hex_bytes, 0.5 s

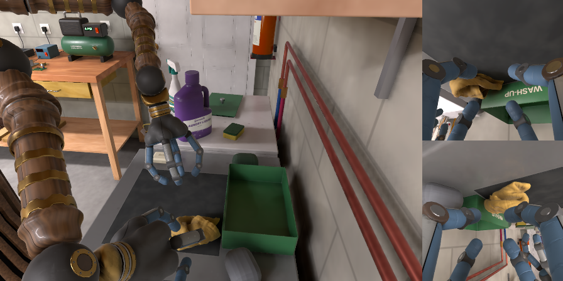R -69 491 371, 39 65 66, -34 -56 75, 54, tips 0 -37 179, 37 0 179, 0 37 179, -37 0 179. L -95 498 618, 27 88 -38, -3 41 91, 70, tips 0 45 179, 45 0 179, 0 -45 179, -45 0 179. Base. Camera 610, 0 52 85, 100 0 0

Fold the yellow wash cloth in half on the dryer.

88A8FD8EA8FEAA8696B8D8008008008008008008008008008008008008278797C48AD7737A1A43800800800800800800800800800800800800800800800
